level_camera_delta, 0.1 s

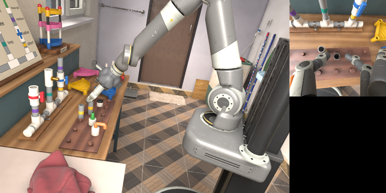R -184 444 893, -56 82 10, 12 -4 99, 45, tips 0 -35 176, 30 122 159, 0 33 178, -30 122 159. Base. Camera 544, 7 42 91, 99 -15 0

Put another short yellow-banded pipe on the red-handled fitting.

R500501500500500500499t500500500i500503497m500500500r500503497 B500500500
